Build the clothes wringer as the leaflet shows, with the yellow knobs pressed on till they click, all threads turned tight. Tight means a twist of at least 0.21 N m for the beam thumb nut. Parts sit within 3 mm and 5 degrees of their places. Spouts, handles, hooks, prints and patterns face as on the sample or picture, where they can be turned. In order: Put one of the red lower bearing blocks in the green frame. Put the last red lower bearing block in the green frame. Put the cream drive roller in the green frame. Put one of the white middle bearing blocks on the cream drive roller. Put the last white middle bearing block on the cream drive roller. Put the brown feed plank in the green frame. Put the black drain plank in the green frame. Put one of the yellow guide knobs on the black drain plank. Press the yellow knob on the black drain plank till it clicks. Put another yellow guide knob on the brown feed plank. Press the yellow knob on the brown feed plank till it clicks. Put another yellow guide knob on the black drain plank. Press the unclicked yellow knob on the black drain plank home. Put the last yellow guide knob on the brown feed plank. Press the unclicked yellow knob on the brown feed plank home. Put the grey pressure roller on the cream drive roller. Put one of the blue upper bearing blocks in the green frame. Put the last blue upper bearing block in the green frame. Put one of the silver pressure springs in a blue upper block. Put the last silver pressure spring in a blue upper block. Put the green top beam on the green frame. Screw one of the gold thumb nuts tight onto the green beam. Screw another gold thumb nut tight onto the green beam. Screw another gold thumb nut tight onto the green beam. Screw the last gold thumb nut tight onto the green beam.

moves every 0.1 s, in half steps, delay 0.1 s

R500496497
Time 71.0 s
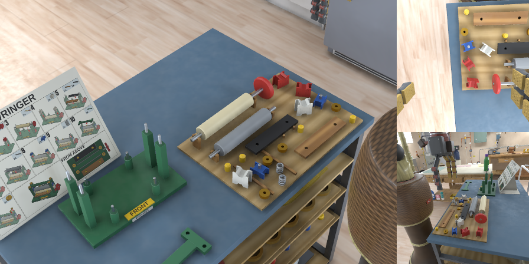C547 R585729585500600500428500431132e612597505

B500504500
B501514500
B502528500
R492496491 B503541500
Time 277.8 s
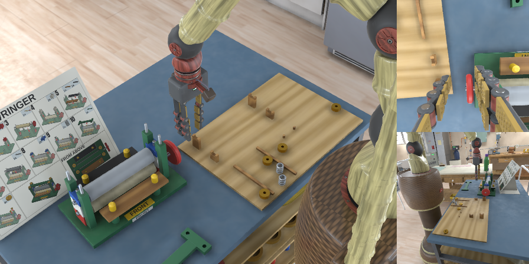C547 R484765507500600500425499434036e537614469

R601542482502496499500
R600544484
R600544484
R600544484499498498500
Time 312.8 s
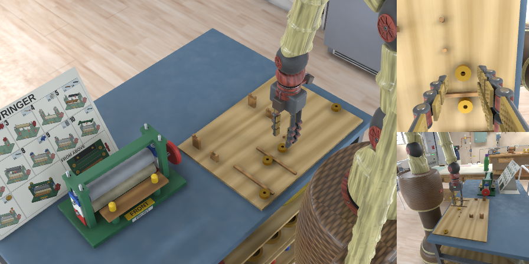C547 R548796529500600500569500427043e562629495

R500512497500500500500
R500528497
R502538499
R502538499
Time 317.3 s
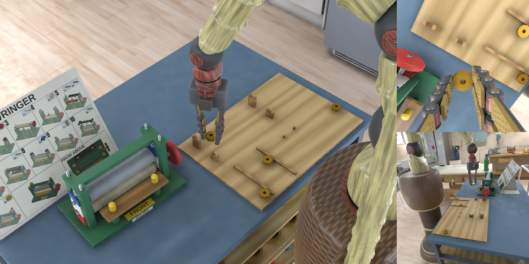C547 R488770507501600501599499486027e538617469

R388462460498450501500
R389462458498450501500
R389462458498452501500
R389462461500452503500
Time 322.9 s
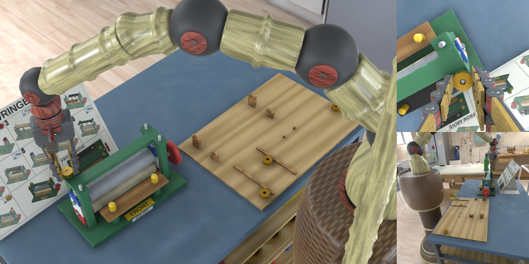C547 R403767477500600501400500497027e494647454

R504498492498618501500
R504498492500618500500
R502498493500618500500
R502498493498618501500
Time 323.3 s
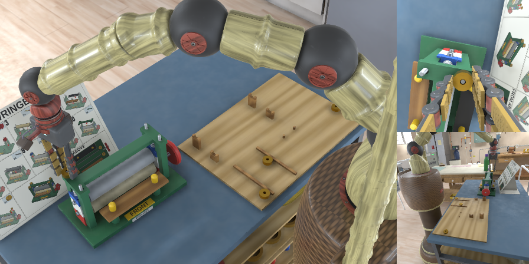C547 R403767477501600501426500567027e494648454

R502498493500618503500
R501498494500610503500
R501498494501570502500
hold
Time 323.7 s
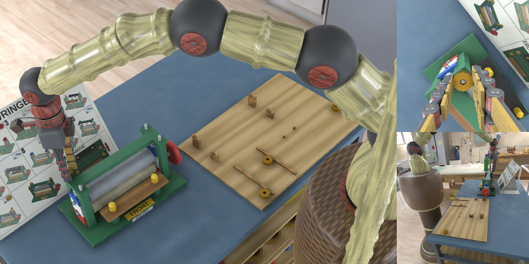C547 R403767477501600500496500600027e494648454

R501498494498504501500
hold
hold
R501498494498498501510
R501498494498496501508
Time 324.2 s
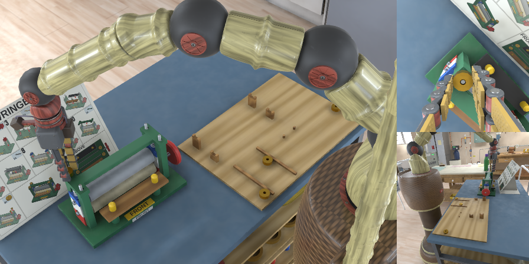C547 R403767477501600501501499600027e494648454

R501498494498488501500
R501498494498472501500
R502496496498436501500
R504494499498400501500
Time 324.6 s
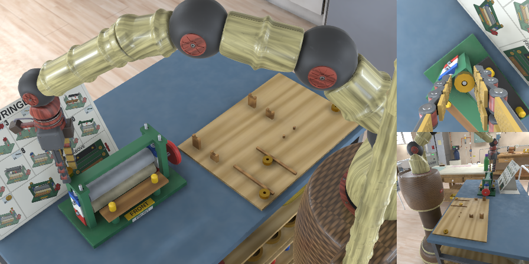C547 R403767476501600501478499597036e494648454

R504492502497382500500
R505494503497380500500
R504496502498380501500
R504496499500380500500
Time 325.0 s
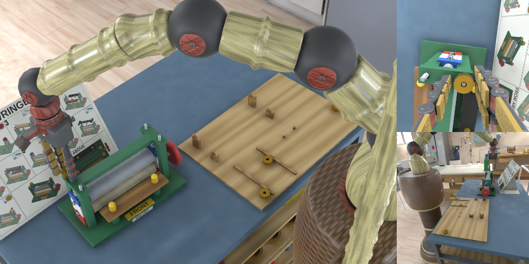C547 R403767476500600500411500546035e494647455

R503494497500380500500
R504496499499380498500
R506496501499380498500
R503496500498380501500
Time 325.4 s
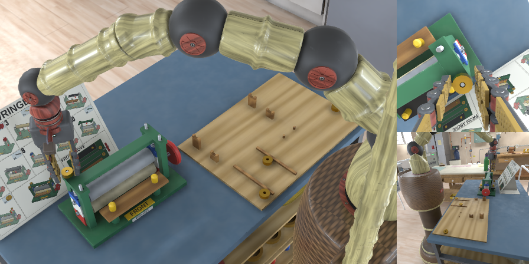C547 R403767476501600500408501460035e494648454

R503496500498380501500
R504496499500380500500
R504496499500380500500
R503496500500380500500
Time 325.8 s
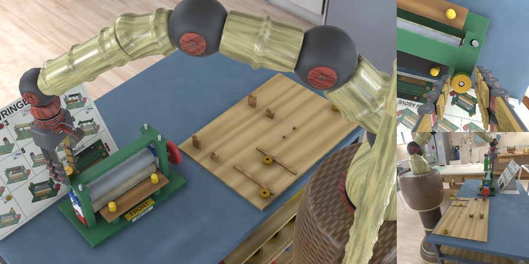C547 R403767476500600500462500407035e494647454

R503496500499380498500
R503496500499380498500
R503496500498380501500
R504496499498380501500
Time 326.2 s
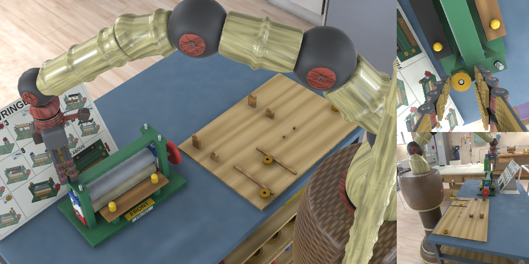C547 R403767476501600500557500418035e494647455

R504494499500382500500
R504494499500382500500
R504496499500380500500
R503496500498380501500
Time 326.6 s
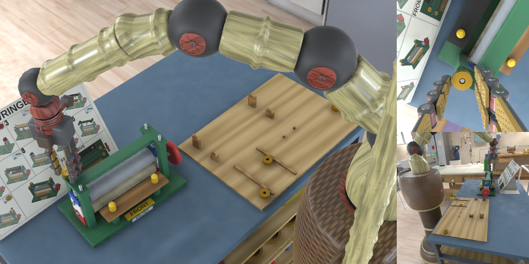C547 R403767476501600500598500481035e494647454

R503496500498380501500
R504496502500380500500
R504496499500380500500
R504496499499388498500
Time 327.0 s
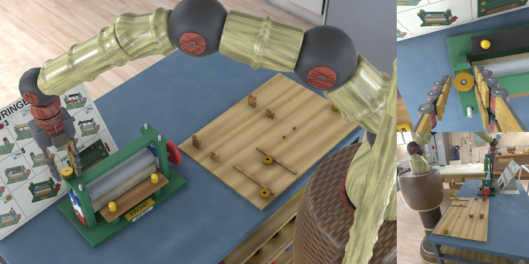C547 R403767476500600500577500564035e494647455

R504496499500430500500
R504496499500474500500
hold
hold
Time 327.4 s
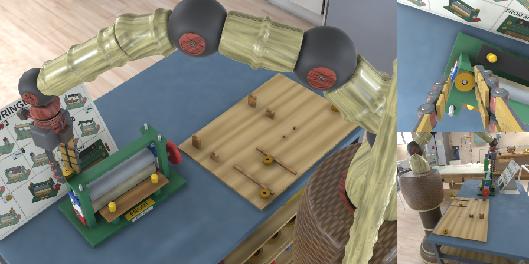C547 R403767476501600500544499590035e494647454

hold
hold
R504494502
R507494502
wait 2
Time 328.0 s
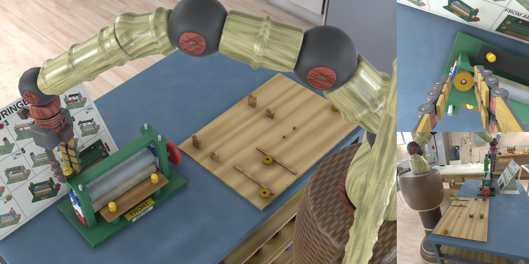C547 R403767476501600500544499590035e494647455

hold
R504496499500500500483
R503496500500502500500
R503496500500512500500
R504496499500526500500
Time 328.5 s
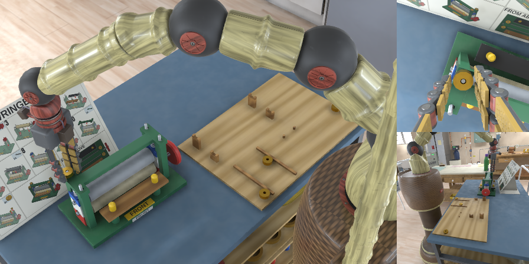C547 R403767476501600500545499589033e494647455

R504496499501562502500
R504496499501598502500
R504496499501616502500
R504496499500620500500
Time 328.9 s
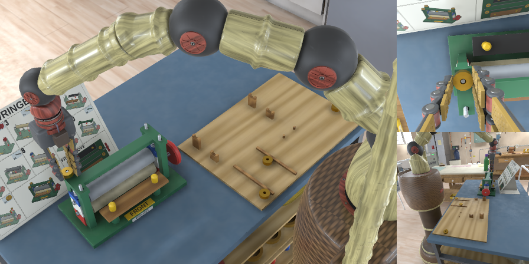C547 R403767476500600500584500554028e494647454

R506496501500620500500
R506496501500620500500
R507496499500620500500
R508496501500620500500
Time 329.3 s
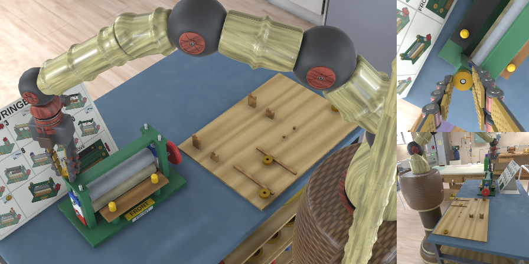C547 R403767476500600500595500469027e494647455

R510496500502620499500
R510496500502620499500
R510496497502620499500
R510496497500620500500
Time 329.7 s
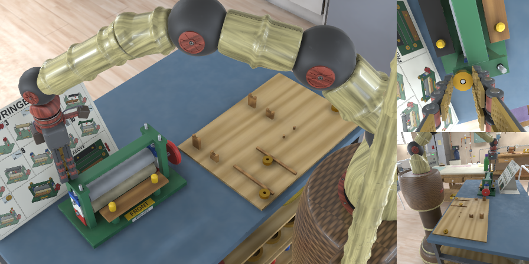C547 R402767477500600500536500407027e494647455

R510496497500620500500
R510496497500620497500
R509496495500620497500
R509496495499620498500
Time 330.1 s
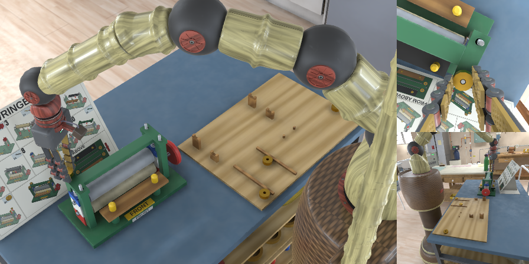C547 R403767477500600501442500419027e494646455

R509496495500620500500
R508496494500620500500
R508496494500620500500
R508496494499620498500
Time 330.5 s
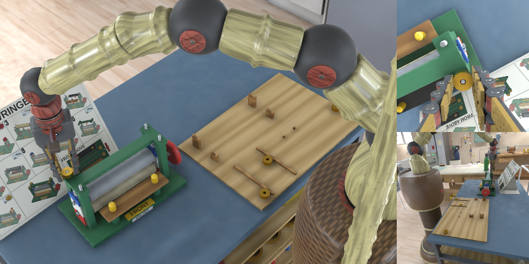C547 R403767477500600501402500482027e494646455

R505496493497620500500
R505496493498620501500
R505496493500620500500
R505496493500620500500
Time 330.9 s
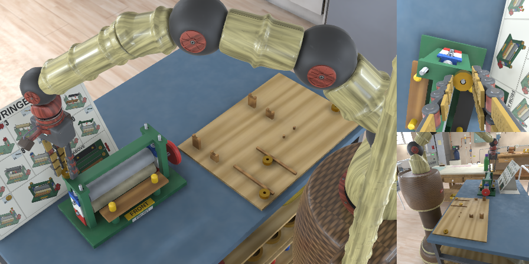C547 R403767477500600501424500565027e494647455

R503496495500618500500
R503496495500610500500
R505496496501572502500
hold
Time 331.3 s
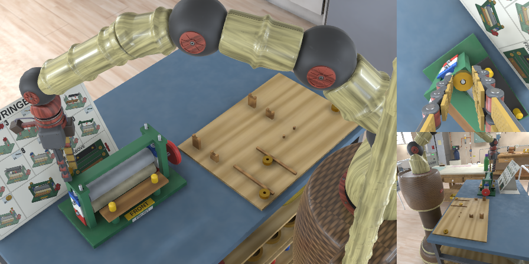C547 R403767477501600500495500600027e494647455

R503496497500504500500
hold
hold
R503496497500498500510
R503496497500496500508
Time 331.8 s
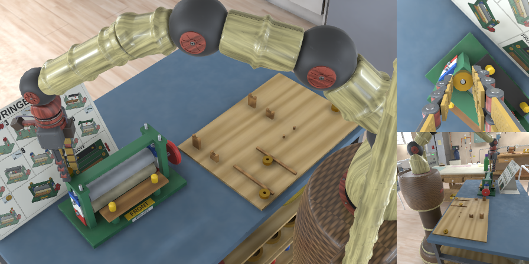C547 R403767477501600500500500600027e494647455

R503496497500488500500
R503496497500472500500
R503494497498436501500
R504494499498400501500
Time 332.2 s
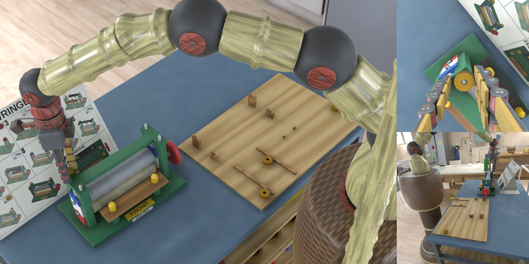C547 R403767476501600500485500599035e494647455

R506494501500384500500
R506496501500380500500
R503496500499380498500
R503496500499380498500
